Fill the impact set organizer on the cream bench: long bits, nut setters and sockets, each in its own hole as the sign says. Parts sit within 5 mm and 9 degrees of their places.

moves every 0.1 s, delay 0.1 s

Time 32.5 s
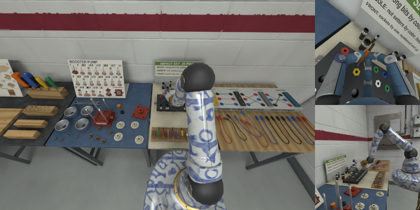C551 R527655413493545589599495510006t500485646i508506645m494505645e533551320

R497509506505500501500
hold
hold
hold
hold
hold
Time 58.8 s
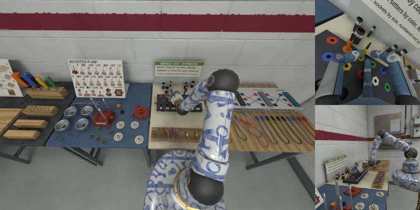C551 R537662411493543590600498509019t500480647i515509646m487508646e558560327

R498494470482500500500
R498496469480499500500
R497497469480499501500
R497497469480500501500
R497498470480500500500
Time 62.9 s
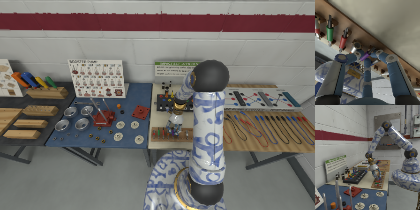C551 R531672337491592462599511502015t500482647i513508647m489506647e538546316

Rt500507498i495497498m503498498
Rt500511496i491494496m505496496
Rt500511496i490494496m506495496
Ri493493496
Ri496493497
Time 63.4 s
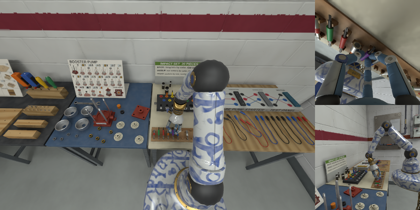C551 R531672337491592462599511502008t500484647i508507645m493505645e538546316

Rm504494497
Rt500510495i498493497
R500499500501500500500i497492497m504493497
R501492502502500500500
R503485506504500500500
R507483514510501499500
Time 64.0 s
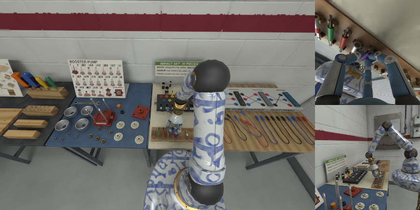C551 R531671337491593464599511502007t500484647i508507645m494505645e538545314

R511485522515502498500
R514487526517502497500t500511495i497492497m502492497
R516490528517502497500
R516491529518502497500
R516491529518503497500
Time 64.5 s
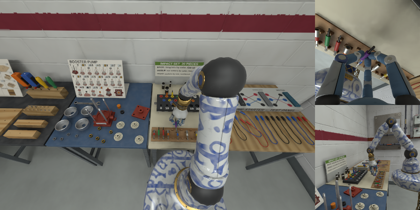C551 R538663352494600492600506501007t500483647i508506645m494505645e540538303

R516492529518503497500i498492497m501492497
R516493529518502497500
R516493529518502497500
R516493528518502498500
R516494529519502498500
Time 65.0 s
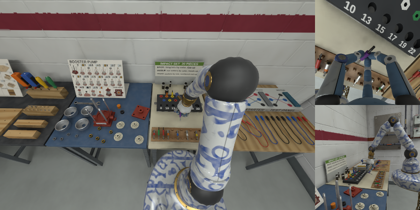C551 R547659369500597525600501498007t500483647i508506645m494505645e542536300

R516495529519503497500i499491497
R516495529518503497500
R515495529518502497500
R516496529519502497500
R516497529519502497500
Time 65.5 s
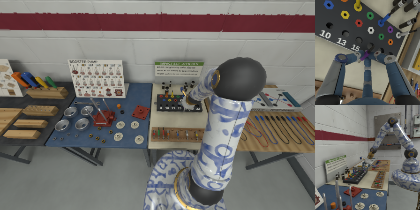C551 R555657384506585553600497494007t500483647i508506645m494505645e547538302

R516497530519502498500
R515497530518502498500e511515520
R515498530518502497500e508517523
R515499530519502497500
R516501530519503498500
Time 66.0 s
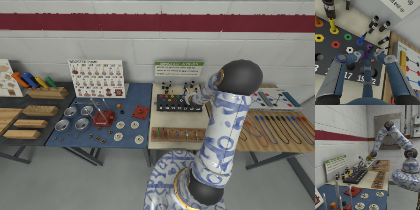C551 R564654401512562577599495488007t500483647i508506645m494505645e554544312

R515504528517503498500
R510509521513501498500
R506512513509501499500
R503509505505501499500t500512494m501493498
hold
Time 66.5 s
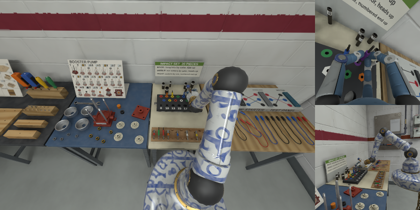C551 R571657413517540590598495483007t500483647i508506645m494505645e560557324

R500500500501500500500
hold
hold
hold
R500502499501500502500
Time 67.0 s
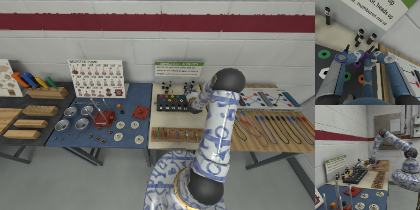C551 R571657414518537591598495483007t500483647i508506645m494505645e560559325

R501504499502500504500
R501504499502500504500
R500504500
R500505500500499500500
R500505500
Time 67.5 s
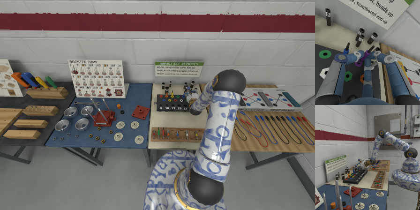C551 R571659414516536592599500483007t500483647i508506645m494505645e562561326

hold
hold
hold
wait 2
R500504500
R500509500
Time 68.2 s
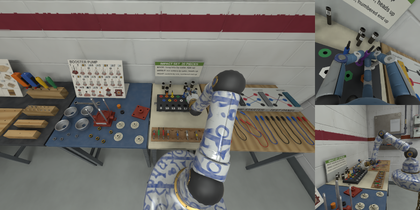C551 R571660414515536592599500483007t500483647i508506645m494505645e563562327

R500509500
R500507500t500510495i499495498m501496498
R500505500t500503499i500498500m500498500
Rt500499500i501500500m499500500
Rt500498500i501500500m498500500
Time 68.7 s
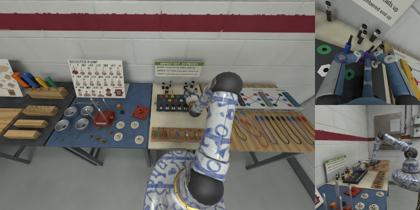C551 R571665414515536592599500483008t500483647i509506645m494505645e563565329

R500500499t500498500i502501500m498501500
Rt500498500i502501500m497501500
Ri504502500m495503500
Rt500501500i505502501m493503501
R500498498t500502499m494503501
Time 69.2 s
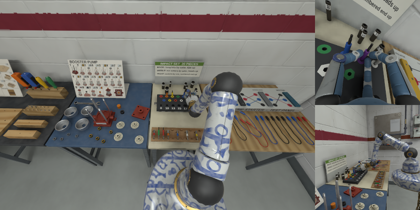C551 R571665414515536592599500483014t500479647i511507645m491506645e563565329

R498494490499500500500i503501501m495502501
R495489482496500500500m496501501
R489489476490499501500m498501501
R484492473485498502500
R481495472483497502500i501500500
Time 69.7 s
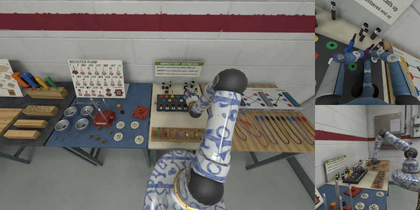C551 R569661407515543589599499484021t500482646i515509646m484509646e561558324

R479496472482497503500
R477497472481497503500
R477497473481497502500
R477498473481497502500
R478498473481497503500
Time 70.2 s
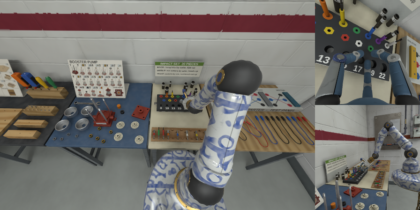C551 R558660391508570571599499490021t500482646i516509646m483510647e553543310

R478498473481497503500
R477499474482497502500
R477499474482497502500
R477499474481498502500
R477499474481498502500
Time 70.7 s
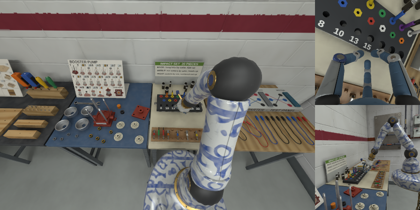C551 R546660376502589545600501495021t500482646i516509646m483510647e542537301

R477500474481497502500
R478501474481497502500
R478501474481497502500e495502503
R477502474481497503500
R477502474481497503500
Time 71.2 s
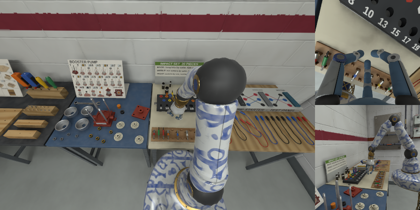C551 R533660360497599513600504499021t500482646i516509646m483510647e534536299

R477503474481497502500
R477503474481497502500
R478505474482497502500
R479507476483498502500
R483508481485498502500
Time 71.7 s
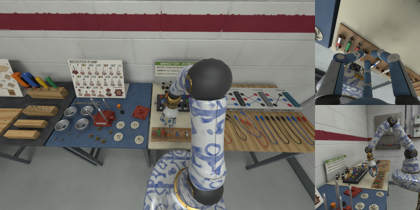C551 R520662344493597476600508502021t500482646i516509646m483510647e530541306

R489509486489498502500
R495506493494499501500
hold
hold
R500499500
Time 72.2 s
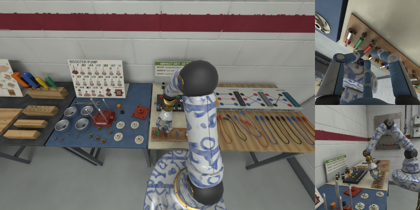C551 R515665339492592463599510503021t500482646i516509646m483510647e528544311

hold
R500500500
hold
hold
R500505500
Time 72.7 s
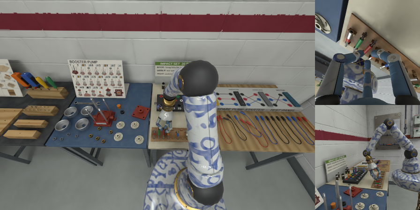C551 R515665339491592463599511503021t500482646i516509646m483510647e528544310

R501511499
R501514498
R500514498
R500511498
R501508498
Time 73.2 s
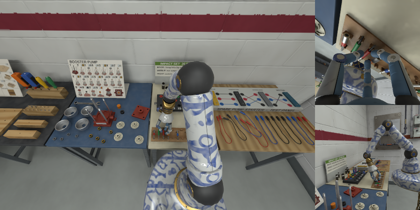C551 R515671338491592463599511503021t500482646i516509646m483510647e528546314

hold
R500501499
Rt500502500i498500500m503498500
Rt500505500i496499500m505497500
R500500500
Rt500499500i495498500m505497500
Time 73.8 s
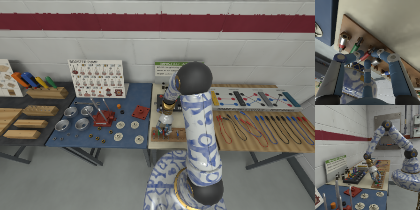C551 R516672338491592463599511503018t500483647i516508647m486508647e528547315

Ri500500499m505497500
Ri500500499m505497499
Rm503498499
Rt500505498i494497498m503498498
Rt500509497i489495496m506496496
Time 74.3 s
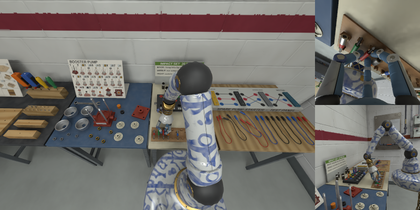C551 R516673338491592463599511503015t500481647i515508646m491505647e528547315

Rt500511496i487493494m509494494
Ri490494495
Rm505494497
Ri493494496m502494498
Rt500509495
hold
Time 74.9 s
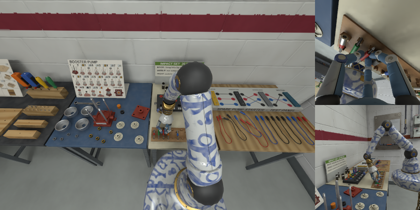C551 R516673338491592463599511503008t500483647i511506645m496505644e528547315

R500498500
R500492502502500500500t500510496i493493496m501493498
R500485507505500501500
R500483516511500501500i496493497m500493498
R500484525516499501500
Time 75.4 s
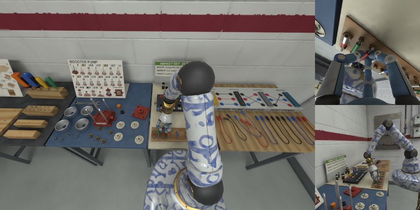C551 R515669339491594466599511503007t500483647i509506645m496504645e528545312

R499486529518498501500
R499489531519499501500
R499491532520499501500
R499491532520499501500t500511495i497493497m499493499
R499491532520499501500
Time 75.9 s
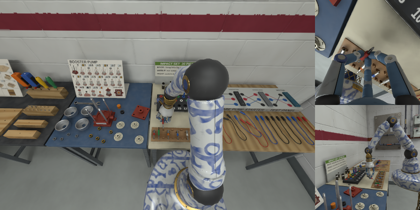C551 R515663356490599498599510509007t500483647i509506645m496504644e530539304

R499492532520499501500
R499493533520499501500
R499494533520499501500
R500494532520499501500
R500494532521499501500
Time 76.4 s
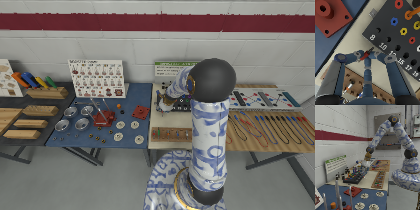C551 R515659375488593533599508515007t500483647i509505645m495504645e532538302

R499495533521499501500
R499496533520499501500
R500497533520498501500
R499497533520498501500e510515522
R499497533520499501500
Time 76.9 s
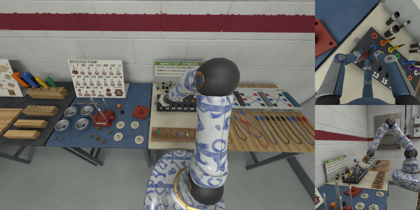C551 R514656393486575565598502519007t500483647i509505645m495504645e539542309

R498498533520499501500
R499500534520498501500
R499504532520498501500
R500509524516499501500
R500512515511500501500
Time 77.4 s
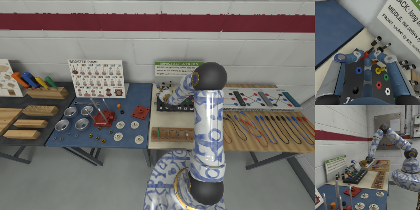C551 R514655413482544588598496522007t500483647i509505645m495504645e542556325

R500509506
hold
hold
hold
hold
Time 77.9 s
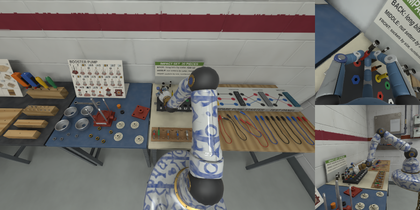C551 R514657416482538591598495521007t500483647i509505645m495504645e542560329

R501502501498499501500
R501503501495500502500
R501503501496500502500
R500503500
R500504500
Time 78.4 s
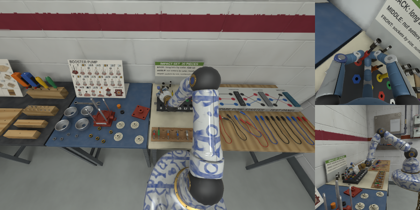C551 R514659416481542589598498522007t500483647i509505645m495504645e543560329

R500505500
Rt500511494i498493497
hold
hold
hold
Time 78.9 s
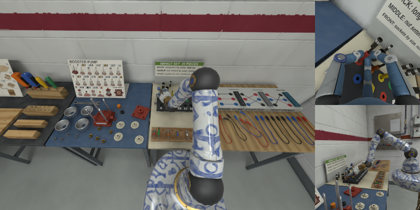C551 R514660416481542589598498522007t500483646i510505645m495504645e543561329

hold
R500504500
R500509500
R500510500
R500508500t500509496i498495498m500496499
R501504499t500503499i499498500m500498500
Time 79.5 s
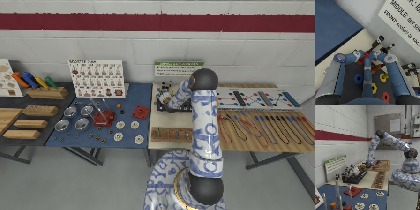C551 R514664416481542589598498522007t500483646i510505645m495504645e543564331

R501502499t500499500i501500500m499500500
R500501500t500499500i501501500m499501500
Rt500498500i502501500m498501500
Ri502501500m497501500
Rt500499499
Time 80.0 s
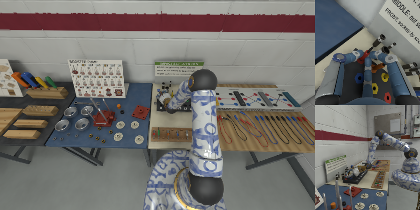C551 R514665416481542589598498522011t500480647i511507646m494505645e543564332

R501499498i503501499m497501500
R502494491499500500500t500501500i503502500m493504501
R503488482496500500500t500502500i503502501m493504501
R502488475490501499500m494503501
R500491472485501499500t500501500i502501501m496501501
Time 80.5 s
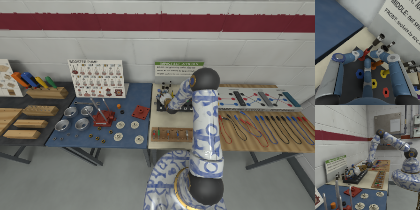C551 R515662412481544588598499522018t500480646i514508645m488508645e544560329

R497494470482501499500
R497495469481501499500
R497496469480501499500
R497498469480501499500
R497498469480501498500
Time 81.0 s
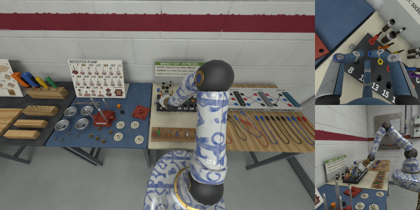C551 R514660394484572567598504519021t500481646i516509646m484509646e540544312

R497498469480501498500
R496498469481501499500
R496499470481501499500
R496499470480501499500
R496500470480501499500e488497492
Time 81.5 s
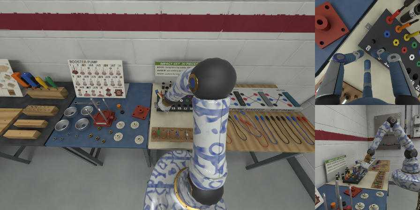C551 R512660376486591539598508515021t500481646i516509646m484509646e530538302

R496500470480501499500e493499496
R497501470480501498500e494501499
R497502469480501498500
R496502470480501499500
R496503470480501499500
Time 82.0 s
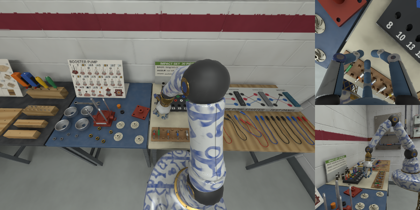C551 R510660360489599508599510510021t500481646i516509646m484509646e528538301

R496503470481501499500
R496505470481501499500
R497507472481500499500
R498509477484500499500
R498509484488501499500
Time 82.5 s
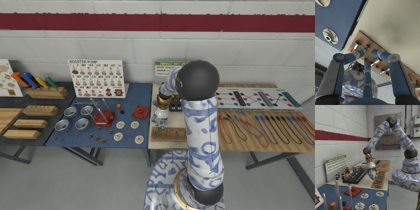C551 R508662343490596474599511505021t500481646i516509646m484509646e526541306

R499506492493501499500
R500502497497500500500
hold
hold
R500500501
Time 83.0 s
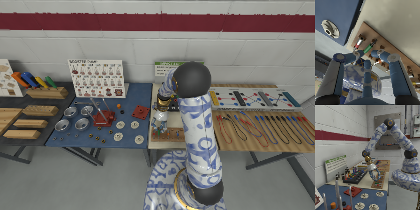C551 R508665338491592463599511503021t500481646i516509646m484509646e524544310

hold
hold
hold
R500505499
R501511499
R501514498
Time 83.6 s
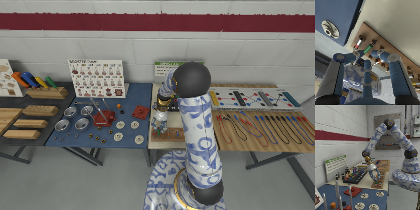C551 R508666338491592463599511503021t500481646i516509646m484509646e524545311

R500513498
R500511498
R500508498
R500504499
hold
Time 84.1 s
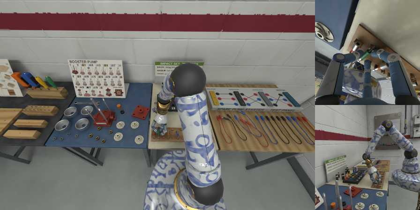C551 R508672337491592463599511503021t500481646i516508646m484509646e523548314

hold
Rt500504500i496499500m504498500
hold
Rt500499500m504498500
Rt500499500i501501500m504498500
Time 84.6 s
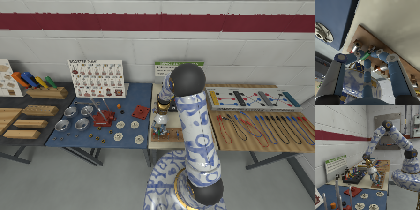C551 R508672337491592463599511503017t500482647i514508647m487507646e523548314

Ri501501500m504498500
Rm504498500
Rm504497500
Rm504497500
Rt500503499i497499499m502498499
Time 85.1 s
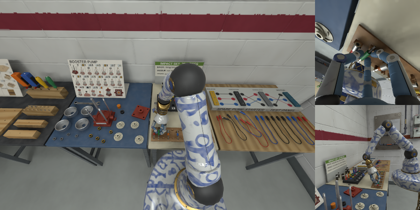C551 R508672337491592463599511503014t500481647i515508647m492505647e523548314

Rt500507497i492496497m506496496
Rt500510496i489494494m509494493
hold
Rt500507497i497497498m502496498
Rm500496499
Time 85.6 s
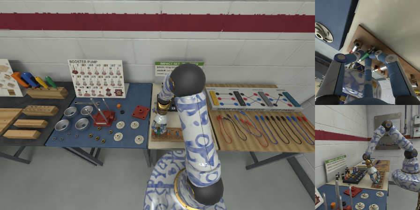C551 R508672337491592463599511503007t500483646i510506644m496504644e523548314

Ri499497499m499496499
hold
hold
R502492503502500500500
R504484507505501499500
R508482516511501499500
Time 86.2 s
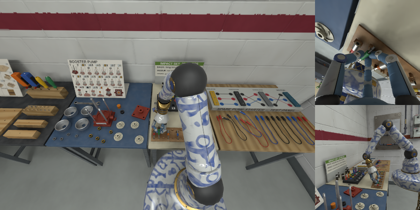C551 R508670338491593465599511503008t500483646i510506645m495505644e524547313

R513485525516501499500t500508496i499496499m499495500
R516487530519501498500
R517489531519501498500
R517491531519501498500t500509496i498495498m500494498
R518492532520502498500i497494497m501493497
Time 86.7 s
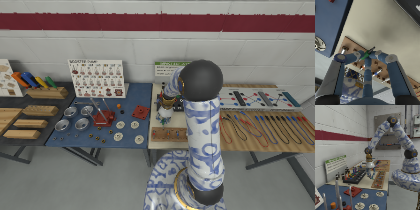C551 R516663354493600495600507504008t500483646i511507645m495505645e527540304

R518491532520501498500t500510495i496493497m502492497
R517492532520501498500
R517493532520501498500t500509496i497494497
R518494532520501498500
R518494532520502498500
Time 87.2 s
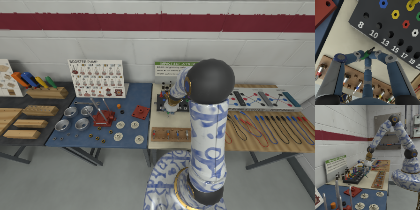C551 R527659374497594534600502503008t500483646i510506645m495505645e531537300

R518495532520502499500
R518496532520501499500
R518496532520501498500i498494498m501492497
R517496533520501498500
R517497533520501498500
